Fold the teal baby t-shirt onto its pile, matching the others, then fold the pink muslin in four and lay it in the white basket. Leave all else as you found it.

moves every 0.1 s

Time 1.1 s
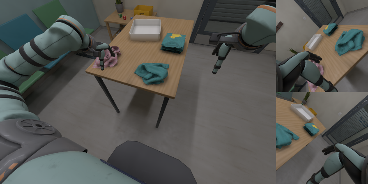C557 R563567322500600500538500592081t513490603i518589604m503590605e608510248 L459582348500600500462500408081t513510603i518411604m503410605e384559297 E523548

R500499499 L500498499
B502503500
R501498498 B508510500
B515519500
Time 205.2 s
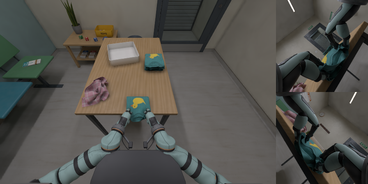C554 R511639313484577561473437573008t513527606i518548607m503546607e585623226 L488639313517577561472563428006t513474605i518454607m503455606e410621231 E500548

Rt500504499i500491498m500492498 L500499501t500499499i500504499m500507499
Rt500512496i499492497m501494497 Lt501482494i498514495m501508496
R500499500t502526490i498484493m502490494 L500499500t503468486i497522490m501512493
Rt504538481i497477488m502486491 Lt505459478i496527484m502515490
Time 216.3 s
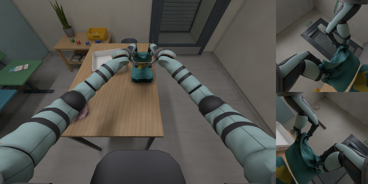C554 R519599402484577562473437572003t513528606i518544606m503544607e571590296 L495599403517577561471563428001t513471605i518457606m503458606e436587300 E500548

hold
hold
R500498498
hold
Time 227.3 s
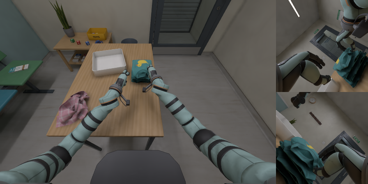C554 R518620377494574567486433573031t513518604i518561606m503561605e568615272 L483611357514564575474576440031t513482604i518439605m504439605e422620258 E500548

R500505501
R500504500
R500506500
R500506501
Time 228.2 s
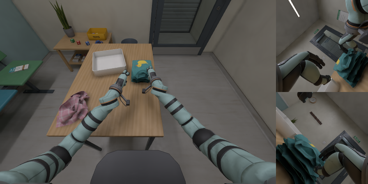C554 R518624378494574567486433573028t513521604i518561606m503561605e568614272 L483612357514564575474576440031t513482604i518439605m504439605e422620258 E500548

Rt500494501
Rt500493501
Rt500499501i500496500m500497500
Rt500504500i500494500m500495500
Ri500494500m500495500
Rt500505500i500494500m500495500
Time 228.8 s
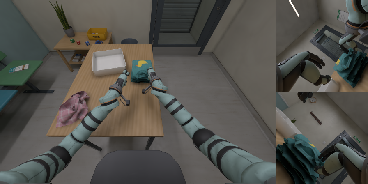C554 R518624378494574567486433573021t513523604i518556606m503557605e568614272 L483611357514564575474576440031t513482604i518439605m504439605e422620258 E500548

Rt500504500i500494500m500495500
Rt500503500i500493500m500495500
Rt500504500i500493500m500495500
Rt500504500i500493499m500495500
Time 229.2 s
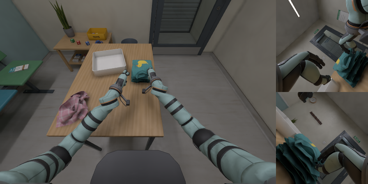C554 R518624378494574567486433573012t513527604i518550606m503552605e568615272 L483611357514564575474576440031t513482604i518439605m504439605e422620258 E500548

Rt500504500i500492499m500495500
Rt500505500i500493499m500494500
Rt500505500i500494499m500494500
Rt500506500i500494498m500494500
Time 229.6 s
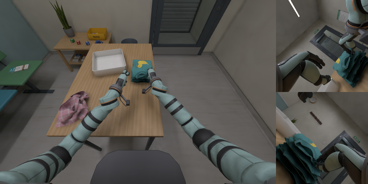C554 R518624378494574567486433573002t513531605i518544606m503546606e568615272 L483611357514564575474576440031t513482604i518439605m504439605e422620258 E500548

Rt500507499m500493499
Rt500502499i499497499m500493499
Rt501517493i498488495m501494496
Rt503530486i497480490m501490493
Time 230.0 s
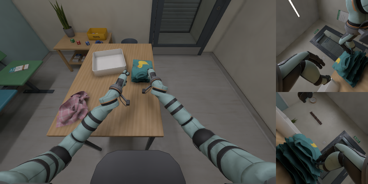C554 R518624378494574567486433573000t513531605i518542606m503542606e568615272 L483612357514564575474576440031t513482604i518439605m504439605e422620258 E500548

Rt505539478i496474485m502487491
hold
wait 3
Rm502488493
hold
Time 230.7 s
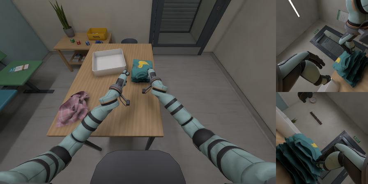C554 R518624378494574567486433573000t512534605i518542606m503542605e568615272 L483611357514564575474576440031t513482604i518439605m504439605e422620258 E500548

hold
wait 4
R500498498
R499498496
R499498495
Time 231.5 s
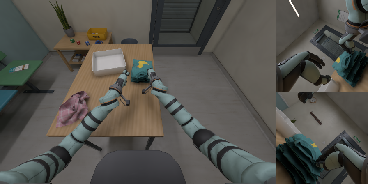C554 R518624378494574567486433573000t513534605i519542606m504542605e568615272 L483611357514564575474576440031t513482604i518439605m504439605e422620258 E500548

R499498495
R500498495
R500497495
R499498495
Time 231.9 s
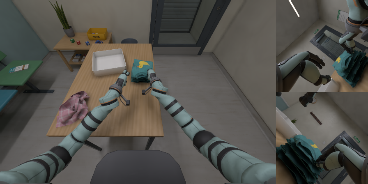C554 R518623376494574567486433573000t513534605i519542606m504542605e568616270 L483611357514564575474576440031t513482604i518439605m504439605e422620258 E500548

R499500494
R500500494
R500500494
R500500494
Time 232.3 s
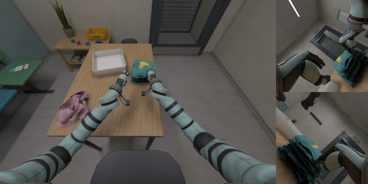C554 R517624374494574567486433573000t513534605i519542606m504542605e568617269 L483611357514564575474576440031t513482604i518439605m504439605e422620258 E500548

R500500494
R500500496
hold
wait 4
R500498498t505532482i496477488m501490494
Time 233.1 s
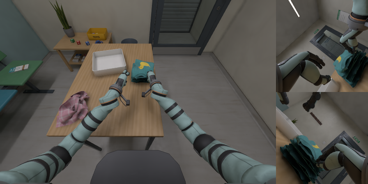C554 R517624373494574567486433573000t513534605i519542606m504542605e568617268 L483611357514564575474576440031t513482604i518439605m504439605e422620258 E500548

R500497497t502516492i498493496m500500497
R501497497t501496499i499508500m501511500
R501496497t501488499i499512499m501513500
R501496497t501485500i500514499m501514501
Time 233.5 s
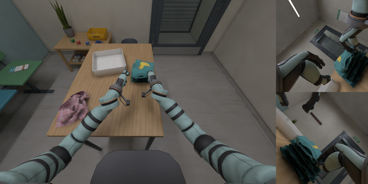C554 R517623372494574567486433573001t512534604i518547606m503547604e568617267 L483611357514564575474576440031t513482604i518439605m504439605e422620258 E500548

R501496497m501508501
R501496497t500496500i500504500m500503500
R500496497
R500496497m500499500
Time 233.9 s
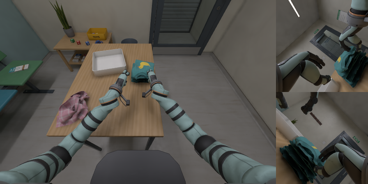C554 R518622371494574567486433573024t513521604i518558605m504557605e569618267 L483611357514564575474576440031t513482604i518439605m504439605e422620258 E500548

R500497495
R502497492
R503496490
R502497493
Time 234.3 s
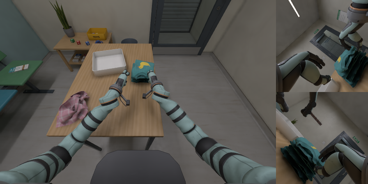C554 R518622368494574567486433573023t513522604i518557605m504556605e570619264 L483611357514564575474576440031t513482604i518439605m504439605e422620258 E500548

Rt500500501e503499502
R500498499
hold
R501498499
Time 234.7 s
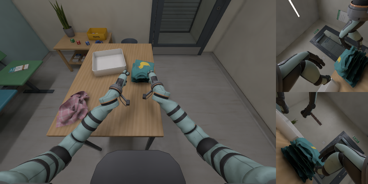C554 R518621367494574567486433573023t513521605i518557605m504556605e571618264 L483611357514564575474576440031t513482604i518439605m504439605e422620258 E500548

R506495499500499500500
R512492500500498500500
R514491500499498500500
R515492500499498499500
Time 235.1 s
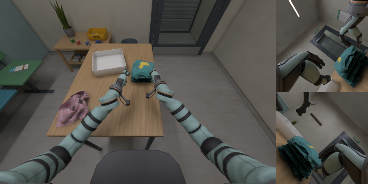C554 R522619368493574567484433573023t513522605i518557605m504556605e576617265 L483611357514564575474576440031t513482604i518439605m504439605e422620258 E500548

R515491500500497499500
R514492502500497500500
R512496507499497500500
R512499513498497500500
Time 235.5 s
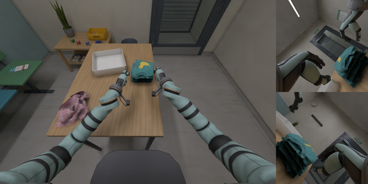C554 R528617369491575565480434573023t513522605i517557605m504556605e583614267 L483611357514564575474576440031t513482604i518439605m504439605e422620258 E500548

R511500515498496500500
R511501515499496500500
R511501516499496500500
R511501516498496500500
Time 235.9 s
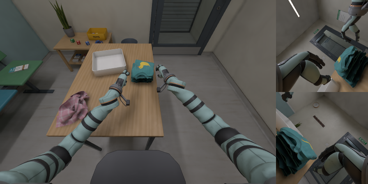C554 R533618376487577563476436573023t513522605i517557605m504556605e588608273 L483611357514564575474576440031t513482604i518439605m504439605e422620258 E500548

R512501515498496500500
R511501515498496500500
R507502516499497500500
R502504517
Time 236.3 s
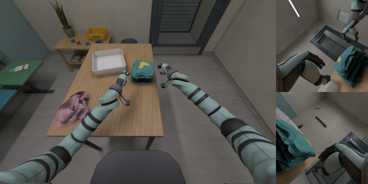C554 R537619383484578560472438573023t513522605i517557605m504556605e592601279 L483611357514564575474576440031t513482604i518439605m504439605e422620258 E500548

R499505517499498500500
R498506517499498499500
R499506517499498499500
R500506517499498500500
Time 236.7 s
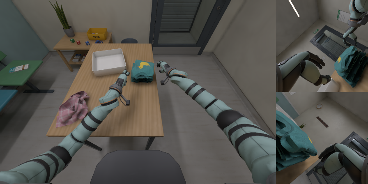C554 R537623392482579559469439573023t513522605i517557605m504556605e588596285 L483611357514564575474576440031t513482604i518439605m504439605e422620258 E500548

R500506517500498500500
R500505516500498500500
R499502509
hold
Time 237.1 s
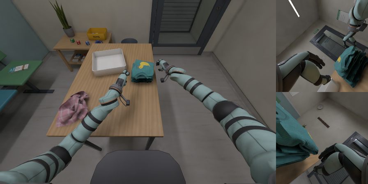C554 R537626399480579558468439573023t513522605i517557605m504556605e584591291 L483611357514564575474576440031t513482604i518439605m504439605e422620257 E500548

hold
hold
R497499499500496498500
R494500500500492496500
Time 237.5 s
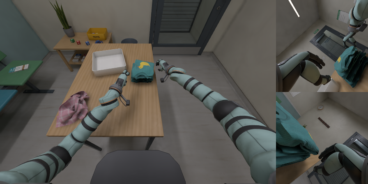C554 R536626399480579557465440572023t513522605i517557605m504556605e584590292 L483611357514564575474576440031t513482604i518439605m504439605e422620258 E500548

R493500501500490496500
R493499500500491496500
R494498500500494497500
R495498501500497498500
